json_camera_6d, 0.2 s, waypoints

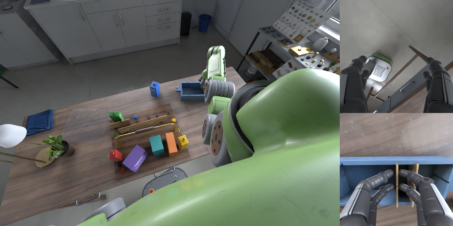R 254 -193 918, 1 49 87, 100 -4 1, 11, tips 19 -14 146, 18 13 146, -18 13 146, -18 -13 146. L -533 614 389, 0 50 87, -84 -48 27, 126, tips 18 74 147, 18 -74 147, -18 -74 147, -18 74 147. Base. Head -30 60. Camera 769, 0 -50 -87
{"right": {"position": [0.254, -0.193, 0.918], "rotation": [-0.043, -0.868, 0.494, 0.999, -0.044, 0.010], "gripper": 0.011, "thumb": [0.019, -0.014, 0.146], "index": [0.018, 0.013, 0.146], "middle": [-0.018, 0.013, 0.146], "ring": [-0.018, -0.013, 0.146]}, "left": {"position": [-0.533, 0.614, 0.389], "rotation": [-0.549, 0.724, -0.418, -0.836, -0.476, 0.273], "gripper": 0.126, "thumb": [0.018, 0.074, 0.147], "index": [0.018, -0.074, 0.147], "middle": [-0.018, -0.074, 0.147], "ring": [-0.018, 0.074, 0.147]}, "base": [0.000, 0.000, 0.000], "head": [-0.523, 1.047]}

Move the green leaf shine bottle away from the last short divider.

{"right": {"position": [0.254, -0.194, 0.917], "rotation": [-0.043, -0.868, 0.494, 0.999, -0.044, 0.010], "gripper": 0.013, "thumb": [0.019, -0.015, 0.147], "index": [0.018, 0.015, 0.146], "middle": [-0.018, 0.015, 0.146], "ring": [-0.018, -0.015, 0.147]}, "left": {"position": [-0.533, 0.614, 0.389], "rotation": [-0.549, 0.724, -0.417, -0.836, -0.476, 0.274], "gripper": 0.126, "thumb": [0.018, 0.074, 0.147], "index": [0.018, -0.074, 0.147], "middle": [-0.018, -0.074, 0.147], "ring": [-0.018, 0.074, 0.147]}, "base": [0.000, 0.000, 0.000], "head": [-0.523, 1.046]}
